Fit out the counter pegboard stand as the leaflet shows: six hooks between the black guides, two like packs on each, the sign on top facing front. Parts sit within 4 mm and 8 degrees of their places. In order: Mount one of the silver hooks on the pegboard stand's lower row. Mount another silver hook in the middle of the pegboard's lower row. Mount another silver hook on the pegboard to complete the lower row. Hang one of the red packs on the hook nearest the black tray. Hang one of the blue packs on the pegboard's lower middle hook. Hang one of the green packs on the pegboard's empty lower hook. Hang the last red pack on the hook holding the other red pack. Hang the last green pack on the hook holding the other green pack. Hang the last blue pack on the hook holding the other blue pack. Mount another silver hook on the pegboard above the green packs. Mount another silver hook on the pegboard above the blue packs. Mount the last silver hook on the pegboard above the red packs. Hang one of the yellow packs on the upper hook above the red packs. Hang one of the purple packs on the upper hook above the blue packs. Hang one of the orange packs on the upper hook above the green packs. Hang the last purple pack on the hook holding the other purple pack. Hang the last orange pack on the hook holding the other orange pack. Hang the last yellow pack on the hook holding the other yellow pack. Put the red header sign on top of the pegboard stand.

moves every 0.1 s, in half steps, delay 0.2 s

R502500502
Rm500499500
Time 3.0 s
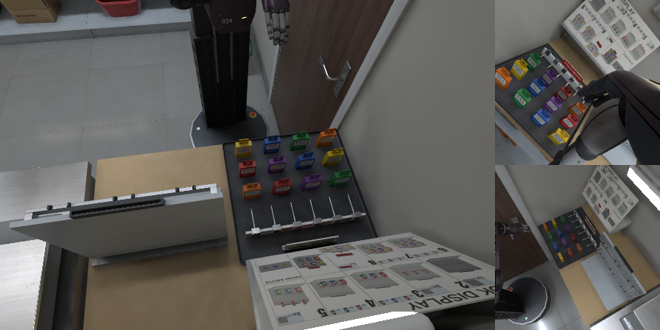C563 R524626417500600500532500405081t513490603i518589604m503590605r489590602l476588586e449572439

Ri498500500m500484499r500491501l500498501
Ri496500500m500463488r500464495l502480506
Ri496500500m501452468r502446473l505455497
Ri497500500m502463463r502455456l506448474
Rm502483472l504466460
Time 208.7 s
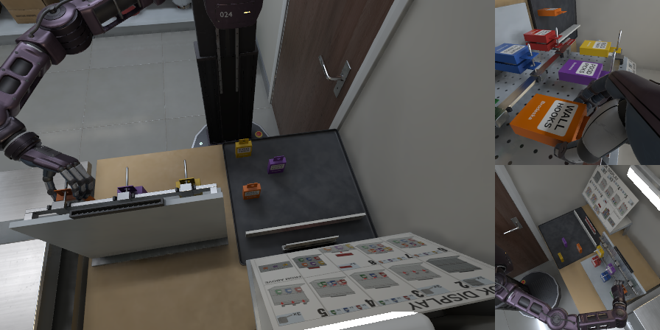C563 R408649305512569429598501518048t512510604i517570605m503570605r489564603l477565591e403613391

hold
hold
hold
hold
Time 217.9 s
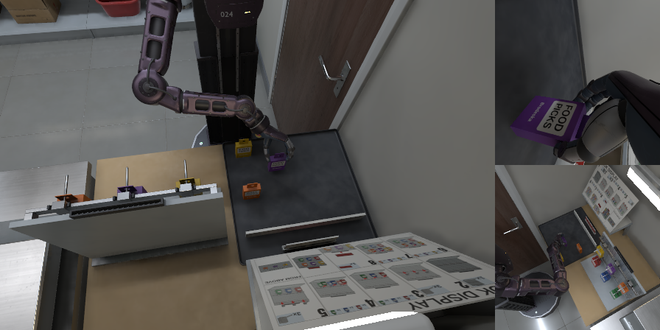C563 R531698359511575434599500516048t513510605i518570605m503571605r489564602l477566592e439652386

R463404485e458432478
R436422475e434434493
R414444466e414438508
R403458462e406444522
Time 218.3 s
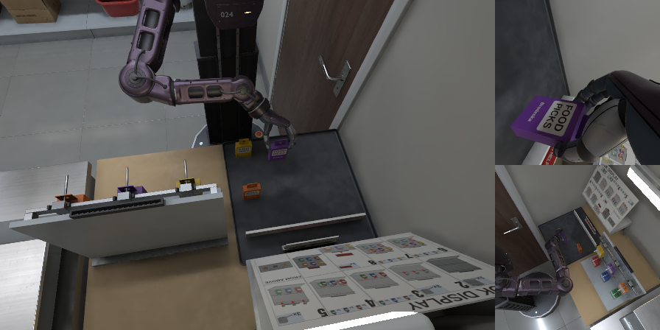C563 R528678357511574434599500516048t513510605i518570605m503571605r489564602l477566592e435640380

R401464460e407444530
R399466460e414442535
R401466462e421442540
R400466464e428446545
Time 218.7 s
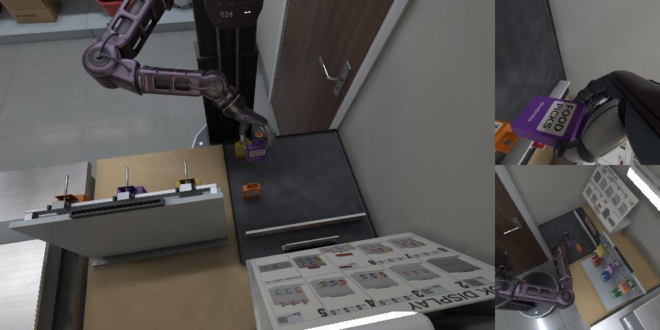C563 R507667349511574434599500517048t513510605i518570605m503571605r489564602l477566592e413625386

R398466464e431448551
R396468467e437456554
R396468467e443460555
R397470471
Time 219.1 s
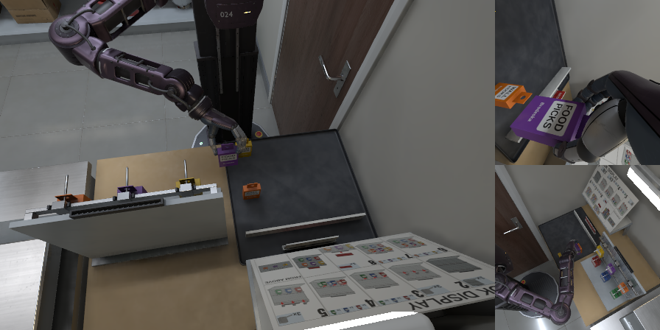C563 R487661342511574434599500517048t513510605i518570605m503571605r489564602l477566592e399615395

R397470471
R395470471
R397470471
R397470471
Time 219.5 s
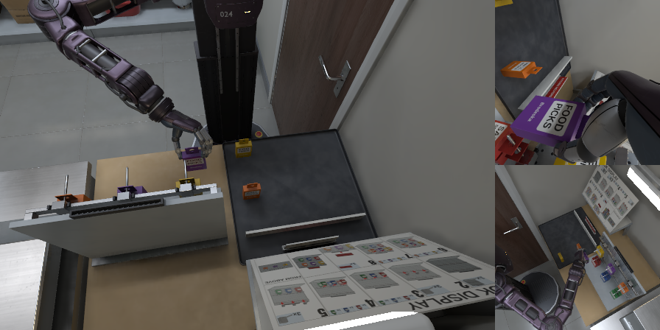C563 R465655336511574434599500516048t513510605i518570605m503571605r489564602l477566592e391611405

R403472472
R411476471
R435484471
R461492471
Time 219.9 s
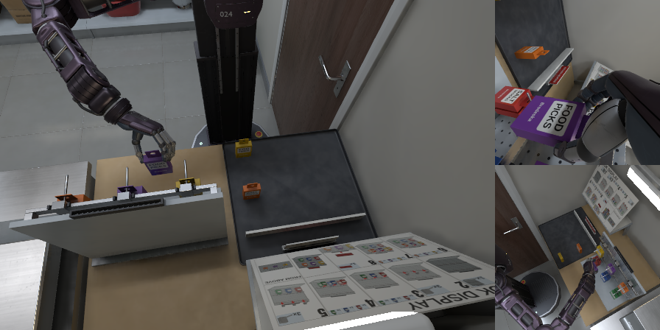C563 R445649330511574434599500517048t513510605i518570605m503571605r489564602l477566592e387611411

R485496482
hold
hold
hold
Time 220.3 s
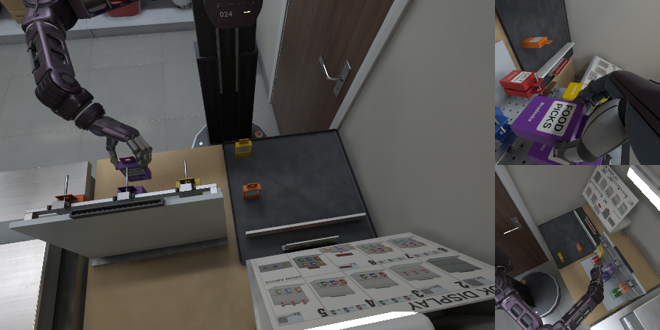C563 R437648325511575434599500517048t513510605i518570605m503571605r489564602l477566592e388611410

hold
R503498490500502500500
R505498477498502500500
R507500467498502500500
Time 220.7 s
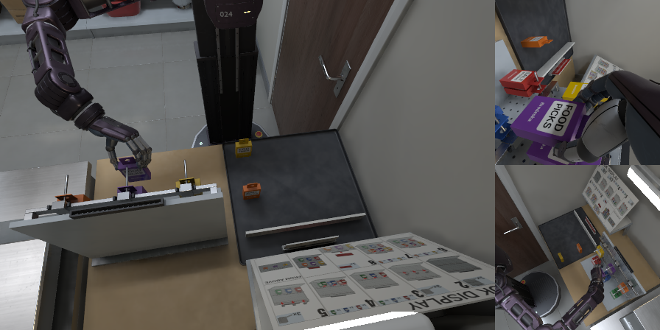C563 R437648325511574434599500516048t513510605i518570605m503571605r489564602l477566592e388611409

R509500464
R507502465e521500467
R508504469e520494471
R505502481e514498482
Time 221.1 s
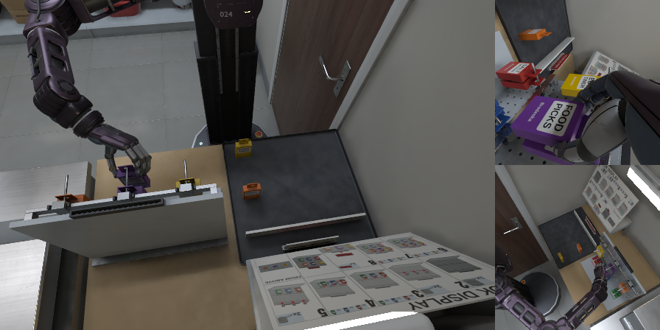C563 R438648318510574434599500515048t513510605i518570605m503571605r489564602l477566592e392612403

hold
hold
hold
hold
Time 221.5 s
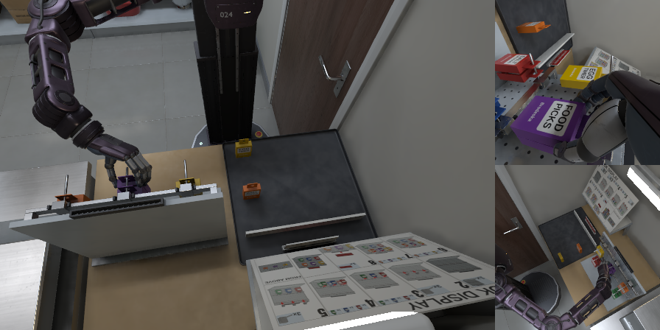C563 R439649314510574434599500515048t513510605i518570605m503571605r489564602l477566592e394612401

hold
Rt501516498i499490499m501494499
Rt500505500i500497500m500498500
Rt500499500i500501500m500501500r500501500l500501500
Rt500497500i500503500m500503500r500504500l500504500
Rt500496500i500505500m500505500r500506500l500506500
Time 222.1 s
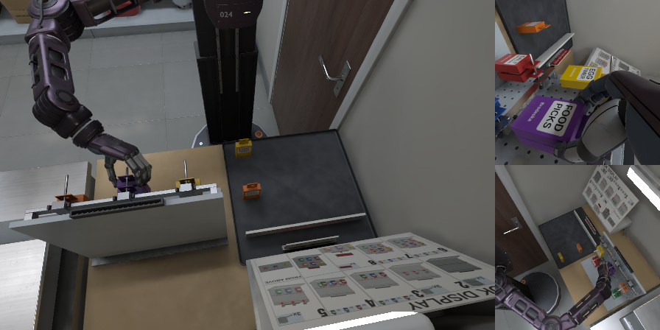C563 R438649314510574433599500515050t513509605i518571605m504571605r489564602l477566592e394612401

Rt500493500i500507500m500507500r500512500l500510499
Rt500495500i500504500m500503500l500508499
Ri500501500
hold
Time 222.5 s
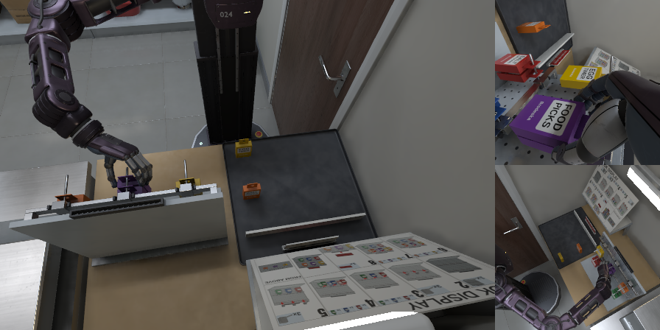C563 R438649314510574433599500515062t513503605i518577605m503577605r489573602l477575592e394612401

Rl500501500
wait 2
R501490518
R497478535t500501500
R493466551
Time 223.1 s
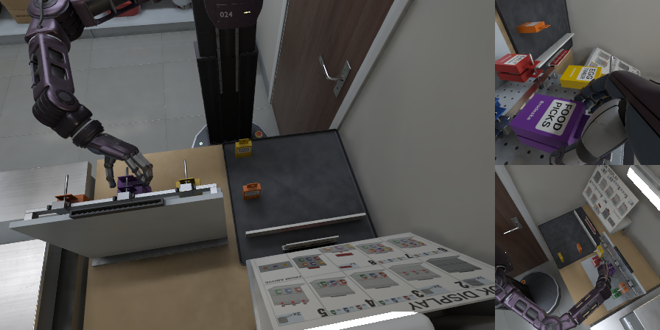C563 R438649314510574433599500515063t513501605i518577605m503577605r489577602l477578591e394612401

R494460557
R502468556
R517480548
R544508536498500500500
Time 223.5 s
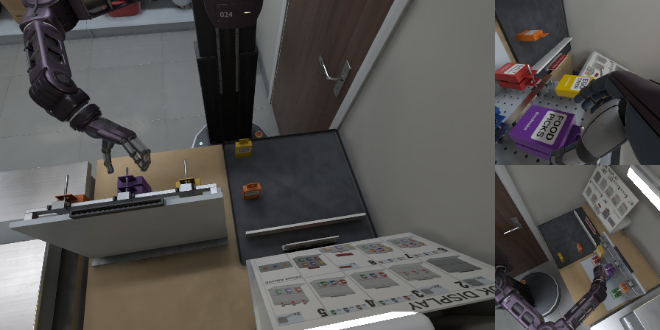C563 R437642324510574433599500515062t513502605i518577605m503577605r489577602l477578591e388609411

R568532524
R588550520498498498500
R594556519498498498500
R598560520e521510465
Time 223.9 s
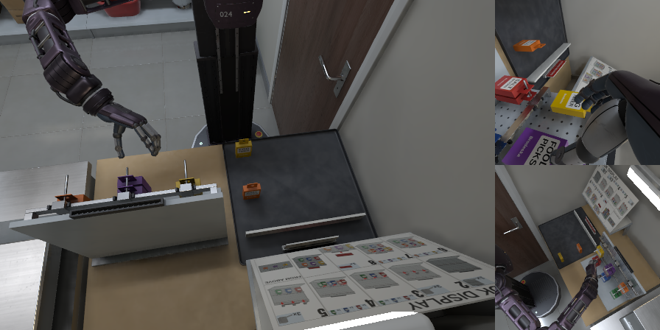C563 R446645331510573432599501515062t513502605i518577605m503577605r489577602l477578591e387611411

R598558522498500498500e526508460
R598556522496498499500e532512455
R598558522
R596558520496500501500
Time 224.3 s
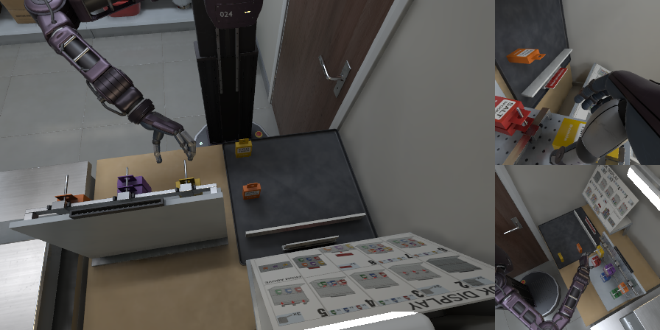C563 R465657334511572431599500515062t513502605i518577605m504577605r489577602l477578591e393613403

R598558520
R600558518496500499500
R599558512
R598558504496500499500
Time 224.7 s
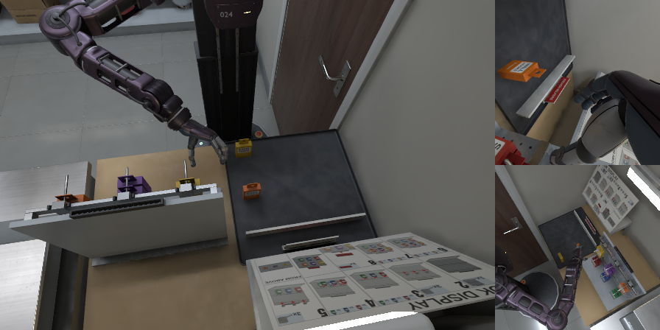C563 R484668337511571430599500516062t513502605i518577605m504577605r489577602l477578591e402622393

R595558498
R582564494
R566570494498500500500
R538562496
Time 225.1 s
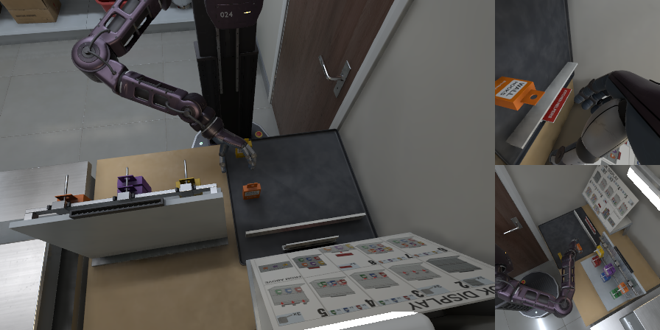C563 R503680338512569429599500516062t513502605i518577605m504577605r489577602l477578591e417636386

R518548499
R504524499498500500500
hold
R500500502
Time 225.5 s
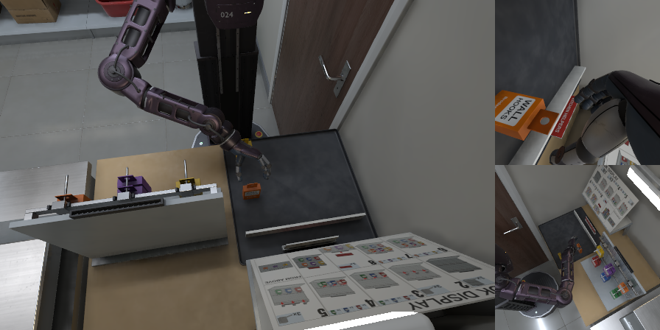C563 R510691337512569429599500516062t513502605i518577605m504577605r489577602l477578591e423642386

hold
hold
R500516500
R500534498498498500500
R502548498
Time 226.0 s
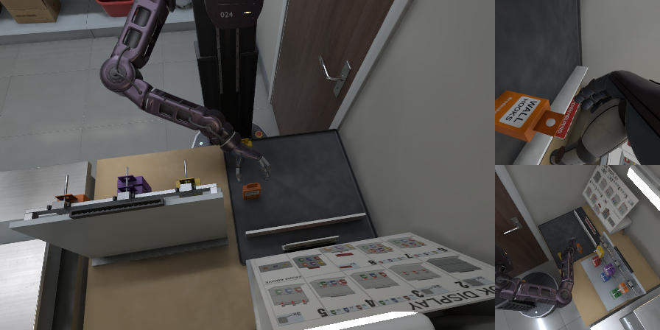C563 R510692337512569428599500516062t513502605i518577605m504577605r489577602l477578591e423644387

R502552498
R501546496
R502538498
R502522498
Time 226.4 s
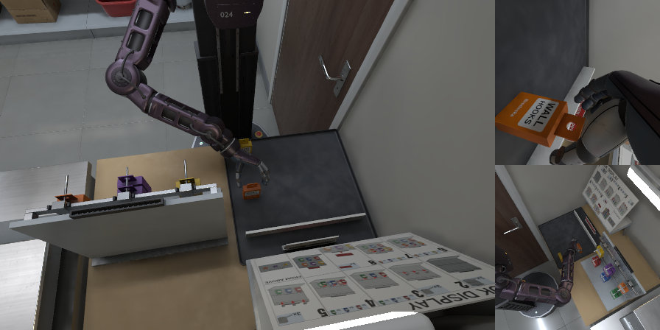C563 R510702336512568428599500517062t513502605i518577605m504577605r489577602l477578591e426648388

hold
R502500502
Rt500505500i500495500m500495500r500494500l500494501
Rt500509500i500490500l500492501
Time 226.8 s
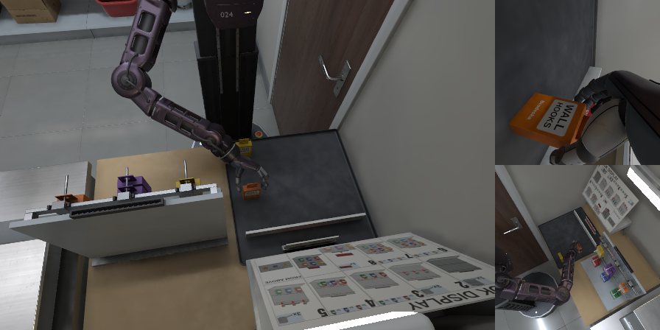C563 R510706335512568428599500517062t513502605i518577605m504577605r489577602l477578591e427650389

Rt500504500i500496500m500495500
Rt500503500i500496500m500495500r500495500l500497500
Rt500499500i500501500m500498500r500495500l500498500
Rt500507500i500496500
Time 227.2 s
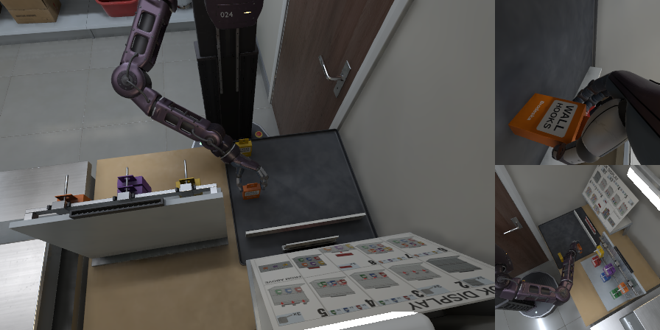C563 R510706335512568428599500517052t513507605i518572605m504572605r489571602l477570592e427650389

Rt500516498i500492499m500497499
Rt501523497i499489499m500495499
Rt501520497
Rt501521497i499486499m500491499r500497500l500497500
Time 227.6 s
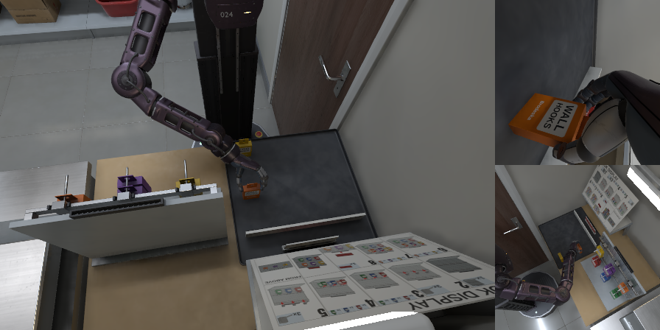C563 R510706335512568428599500517049t513510605i518571605m504571605r489567602l477569592e427650389

hold
hold
R502478502
R500456502
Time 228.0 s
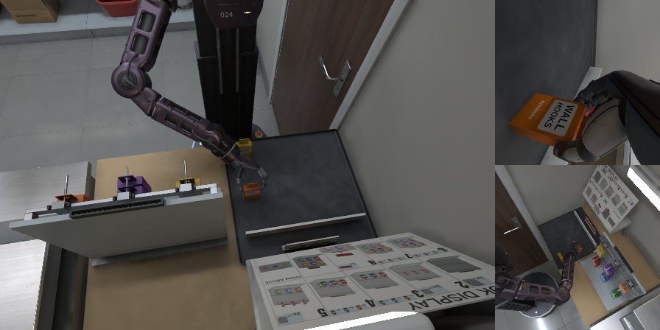C563 R510706335512568428599500517048t513510605i517570605m503571605r489564602l477566592e427650389

R500424502
R500402502
R494388503
R482388505
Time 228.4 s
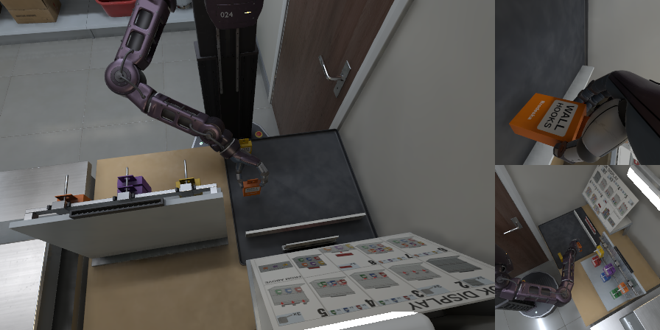C563 R510693335512568428599500517048t513510605i517570605m503571605r489564602l477566592e423643386

R453404507
R423426509
R400448507
R389458502
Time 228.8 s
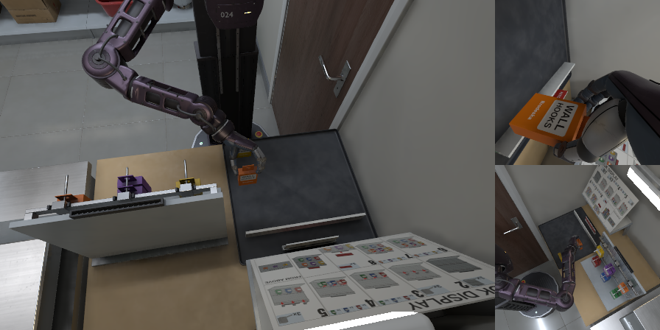C563 R501674336512568428599500517048t513510605i517570605m503571605r489564602l477566592e413630387

R388466494
R387470486e435428552
R388470482e447436550
R388470478
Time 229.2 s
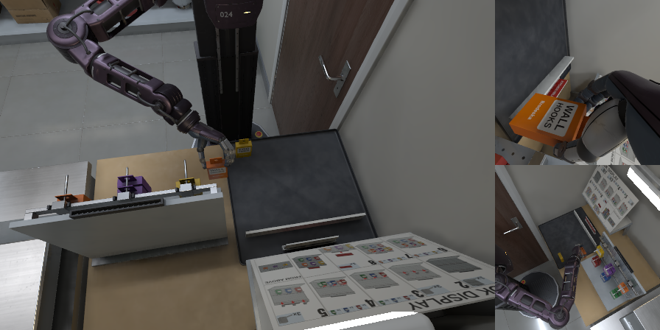C563 R479667336513568428598500517048t513510605i517570605m503571605r489564602l477566592e398617396

R386470478
R388470480502502500500
R390468484
R390468482500500500500
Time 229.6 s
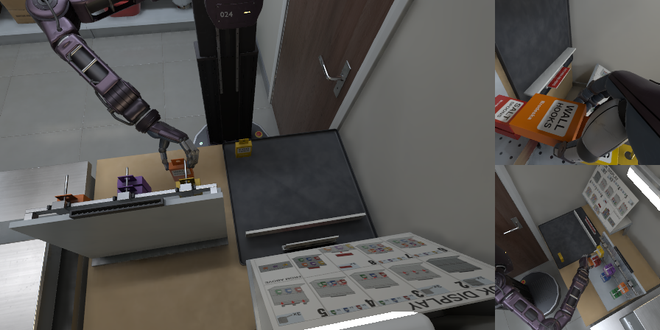C563 R456661331512568428599500517048t513510605i517570605m503571605r489564602l477566592e390612407

R390468482
R390468480
R388470480
R390470480
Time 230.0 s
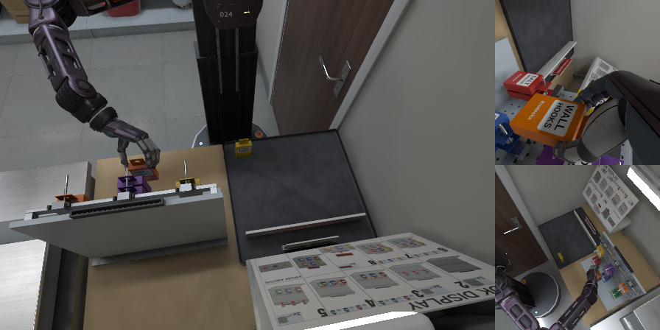C563 R434655328513568428599500517048t513510605i517570605m503571605r489564602l477566592e385612415

R394472479
R404474478
R430482476e512494474
R458490474e515496467
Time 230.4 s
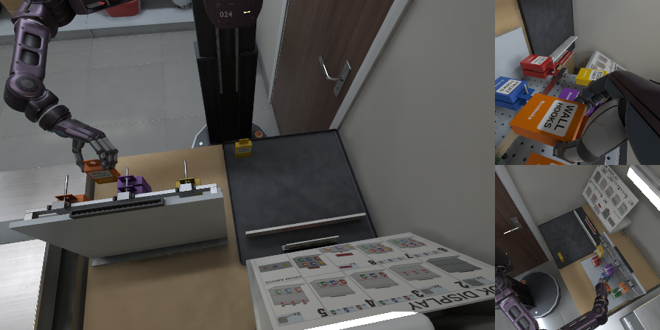C563 R412649324513568428599499517048t513510605i517570605m503571605r489564602l477566592e386612415

R483496482500502502500e511496478
R497498492
hold
hold
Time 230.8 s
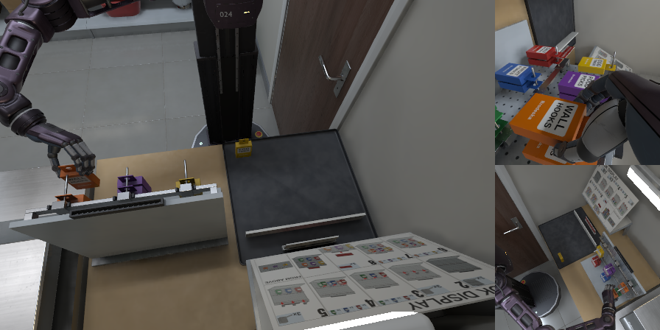C563 R406648320512568428599500517048t513510605i517570605m503571605r489564602l477566592e388611411

R503498492
R505500477498500502500
R507500467t500521497i500487499
R509502464
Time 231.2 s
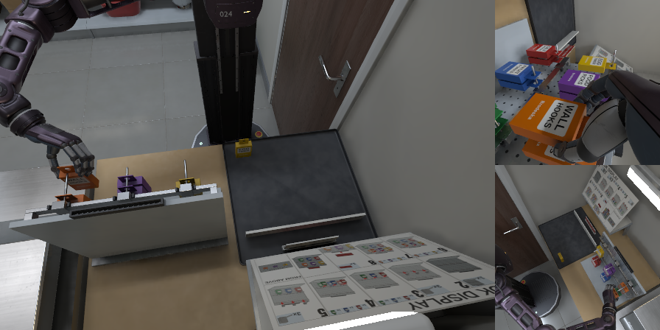C563 R406648318512568428599500516048t513510605i517570605m503571605r489564602l477566592e389611408

R509502466
R508504471
R506502483
hold
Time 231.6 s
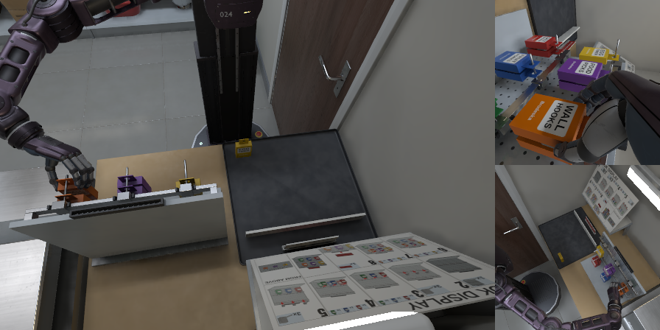C563 R408649311512568428599501517048t512510605i518570605m503571605r489564602l477566592e394612401

hold
hold
hold
R502498502
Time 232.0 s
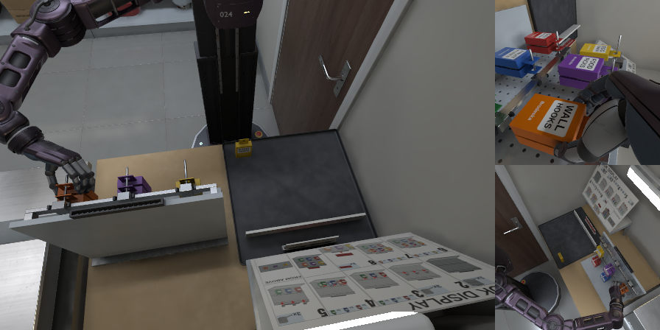C563 R408649310512568428599501516048t512510605i518570605m503571605r489564602l477566592e395612400

hold
hold
R503496504
hold
R503498504
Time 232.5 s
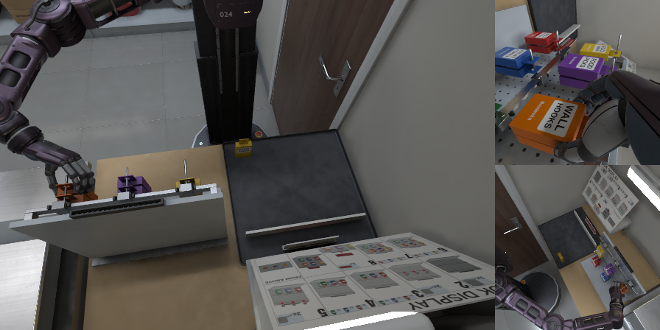C563 R408649310511568428599501516048t512510605i518570605m503571605r489564602l477566592e395612399

hold
Rt501511499i500493500m500496500
Rt501500500i500499500m500499500
Rt500498500i500502500m500502500r500502500l500502500
Rt500496500i500504500m500504500r500505500l500505500
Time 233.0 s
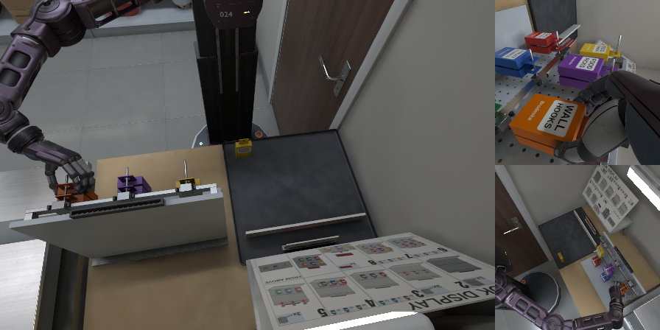C563 R408649310511568427599501516049t512509605i518571606m503571606r489564602l477566592e395612400

Rt499493500i500507500m500507500r500513500l500512499
Ri500506500r500511500
Rt500496500i500502500m500502500
Rt501500500
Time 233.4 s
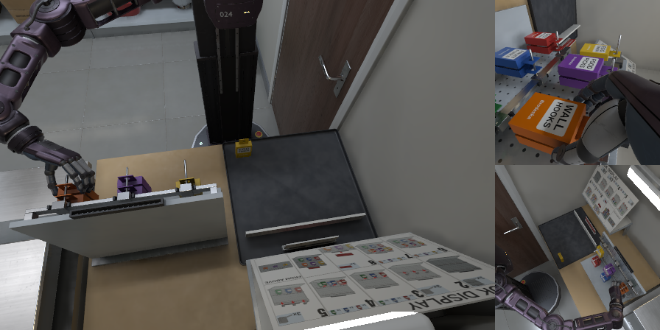C563 R408649310511568428599501516060t512503605i518576606m503576606r489572602l477575591e395612400

hold
Rt500501500
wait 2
R501488520
R497476537
R492462556
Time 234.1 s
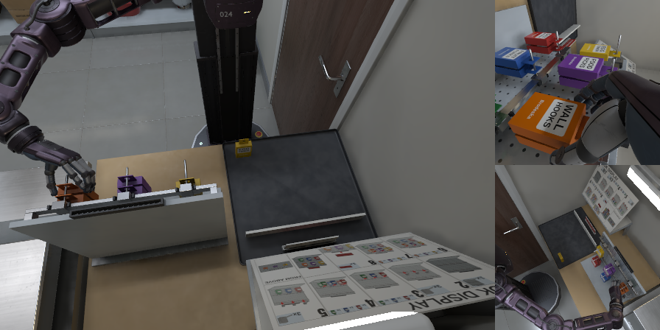C563 R408649311511568428599501516063t513502605i518577606m503577606r489577602l477578591e394612401

R493458564
R508466566502498500500
R529484560
R558508554
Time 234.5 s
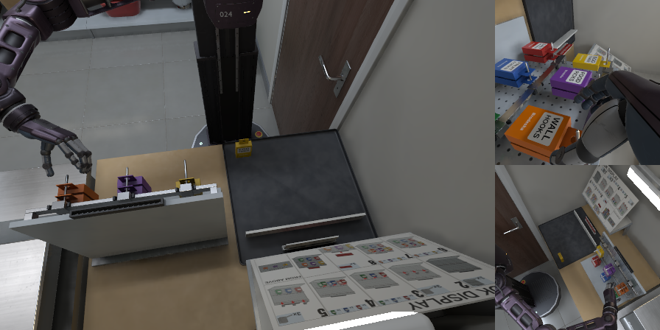C563 R407642322511568428599501516062t513502605i518577606m503577606r489577602l477578591e386610413

R584530552502500500500
R597542555504500499500
R601544554
R599544554504498499500
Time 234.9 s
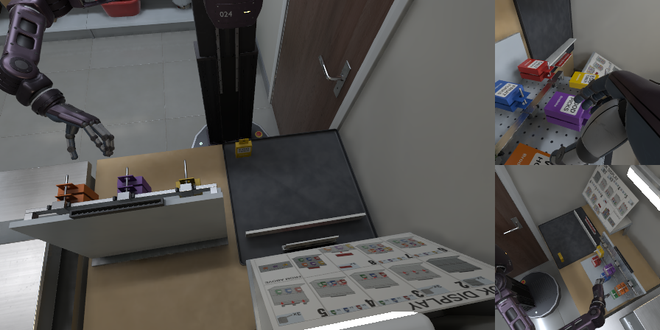C563 R421646332511569429599501516062t513502605i518577606m503577606r489577602l477578591e382610422

R599544554
R601544554504500499500
R601544554
R601544554
